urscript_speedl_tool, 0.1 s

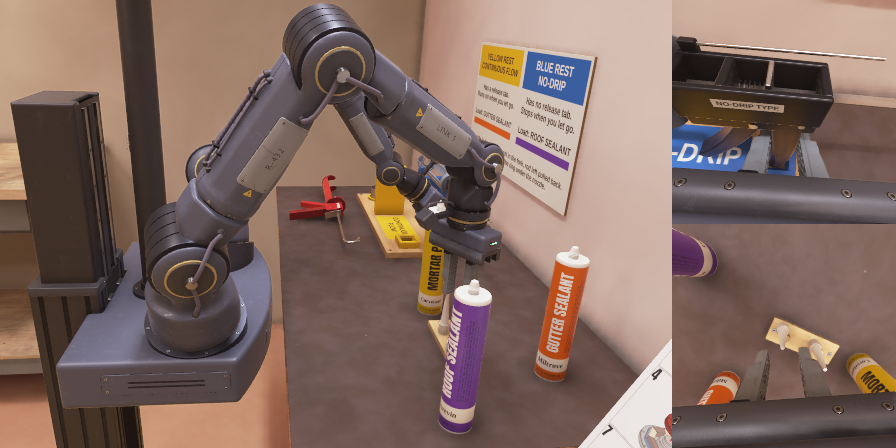R 220 425 816, 0 100 0, -59 0 80, 30. L 323 466 1288, 81 57 10, 12 0 -99, 24. Base. Camera 559, 1 36 93, 100 -4 0

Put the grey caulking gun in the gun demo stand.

speedl(in_tool([-0.003, -0.003, 0.094, 0.00, 0.00, 0.00]), a=5) # right
rq_move(185) # right
speedl(in_tool([-0.002, 0.000, -0.019, 0.00, 0.00, 0.00]), a=5) # left
rq_move(164) # left
set_base([0.000, 0.000, 0.00])
